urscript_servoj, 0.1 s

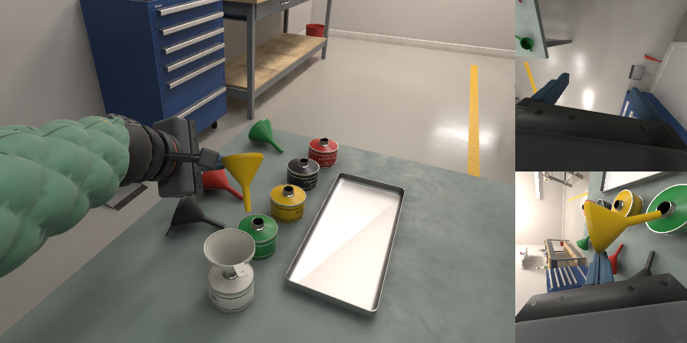R joints 73 92 -100 124 7 -34 -35, 666 -559 130, 86 -2 -51, -46 -47 -75, 0. L joints 106 16 -92 69 104 -98 54, 912 -28 459, 0 0 -100, 0 100 0, 110. Torso joints 699. Camera 270 -907 460, 69 46 -55, 56 -83 1
servoj([1.2790, 1.6116, -1.7408, 2.1713, 0.1225, -0.5890, -0.6043]) # right
rq_move(254) # right
servoj([1.8553, 0.2754, -1.6030, 1.2017, 1.8070, -1.7059, 0.9389]) # left
rq_move(0) # left
set_torso([0.699])

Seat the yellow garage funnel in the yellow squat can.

servoj([1.2700, 1.5714, -1.7456, 2.1263, -0.1474, -0.6331, -0.2429]) # right
rq_move(255) # right
